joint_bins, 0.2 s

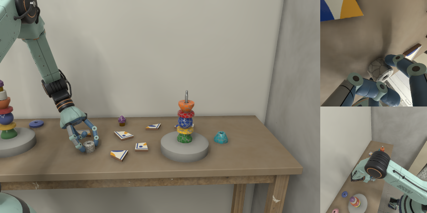R joints 2 50 95 -34 61 154, 404 -143 13, -43 -48 -76, -50 -58 64, 44, tips 0 29 102, 26 15 150, -26 15 150. Torso joints 291. Base. Camera -481 -385 514, 93 -2 -37, -2 -100 1

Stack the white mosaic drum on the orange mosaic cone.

128 128 128 128 128 128 46 128 128 128 123 125 127 132 125 127 128 128 128 128
